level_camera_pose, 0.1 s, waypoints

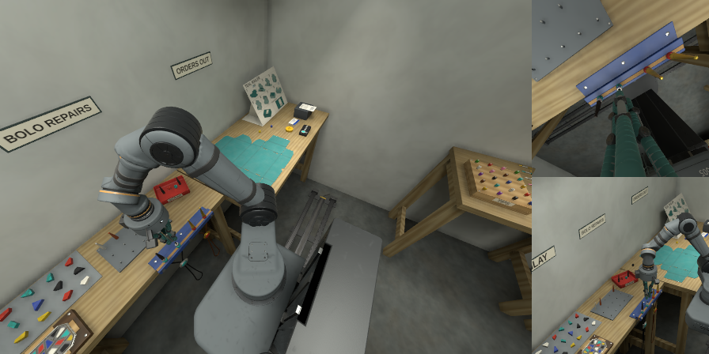R -353 650 264, 0 100 0, 34 -1 94, 11. Base. Camera 1598, 0 75 66, 100 0 0
R412663316500600500534499594011 B500500500

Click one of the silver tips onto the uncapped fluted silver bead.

R412669316500600500534500594000
